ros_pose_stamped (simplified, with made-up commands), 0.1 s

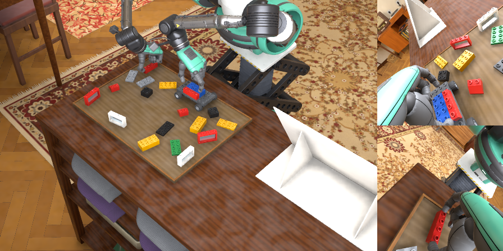R 459 -80 845, 0 1 -100, -98 -19 -1, 39, tips 15 10 116, 15 83 116, 6 43 67, -9 40 59, -21 40 54. L 438 168 909, -1 0 -100, 23 -97 0, 44, tips 14 -6 121, 15 -87 122, 6 -43 73, -10 -41 63, -22 -40 58. Base. Camera 1163 1217 1969, -40 -59 -70, -82 57 -1
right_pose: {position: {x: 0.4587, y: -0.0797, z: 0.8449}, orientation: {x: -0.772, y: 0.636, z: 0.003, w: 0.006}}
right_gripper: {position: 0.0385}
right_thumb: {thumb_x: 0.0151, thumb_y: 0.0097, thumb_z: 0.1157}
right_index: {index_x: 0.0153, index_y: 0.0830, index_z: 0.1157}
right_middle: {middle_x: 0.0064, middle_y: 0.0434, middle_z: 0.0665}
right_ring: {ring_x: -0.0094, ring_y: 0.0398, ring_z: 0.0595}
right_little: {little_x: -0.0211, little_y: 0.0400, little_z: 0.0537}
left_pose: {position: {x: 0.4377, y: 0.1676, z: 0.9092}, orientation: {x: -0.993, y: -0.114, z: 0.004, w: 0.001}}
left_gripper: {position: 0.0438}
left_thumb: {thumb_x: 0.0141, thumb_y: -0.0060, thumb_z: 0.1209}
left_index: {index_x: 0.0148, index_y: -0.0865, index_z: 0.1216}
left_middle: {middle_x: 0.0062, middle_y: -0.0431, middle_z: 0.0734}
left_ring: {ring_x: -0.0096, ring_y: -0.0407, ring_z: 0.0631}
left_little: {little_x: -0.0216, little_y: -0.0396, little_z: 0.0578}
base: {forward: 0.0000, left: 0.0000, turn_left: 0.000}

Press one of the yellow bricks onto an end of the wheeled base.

right_pose: {position: {x: 0.4590, y: -0.0797, z: 0.8497}, orientation: {x: -0.772, y: 0.636, z: 0.003, w: 0.006}}
right_gripper: {position: 0.0236}
right_thumb: {thumb_x: 0.0156, thumb_y: 0.0215, thumb_z: 0.1148}
right_index: {index_x: 0.0161, index_y: 0.0713, index_z: 0.1137}
right_middle: {middle_x: 0.0064, middle_y: 0.0434, middle_z: 0.0642}
right_ring: {ring_x: -0.0095, ring_y: 0.0408, ring_z: 0.0571}
right_little: {little_x: -0.0211, little_y: 0.0410, little_z: 0.0522}
left_pose: {position: {x: 0.4462, y: 0.1705, z: 0.9131}, orientation: {x: -0.997, y: -0.079, z: 0.004, w: 0.001}}
left_gripper: {position: 0.0376}
left_thumb: {thumb_x: 0.0151, thumb_y: -0.0120, thumb_z: 0.1189}
left_index: {index_x: 0.0148, index_y: -0.0825, index_z: 0.1216}
left_middle: {middle_x: 0.0062, middle_y: -0.0433, middle_z: 0.0742}
left_ring: {ring_x: -0.0096, ring_y: -0.0401, ring_z: 0.0657}
left_little: {little_x: -0.0213, little_y: -0.0393, little_z: 0.0595}
